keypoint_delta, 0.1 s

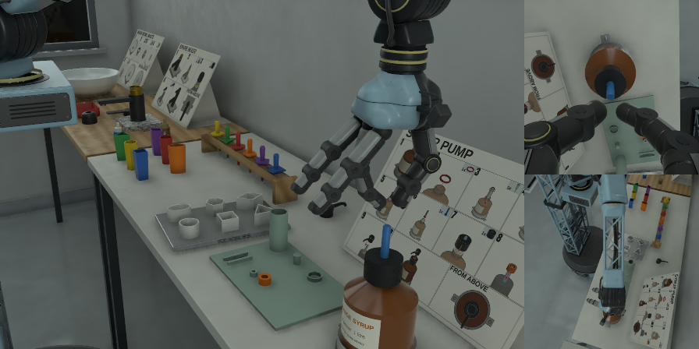R 182 301 716, -1 100 0, -97 -1 -26, 9, tips 0 -17 176, 30 120 162, 0 15 178, -30 124 157. Camera 576, 0 36 93, 100 0 0

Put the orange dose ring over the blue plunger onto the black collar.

R500508500505500500497500497t500500500i500504496m500501500r500500500
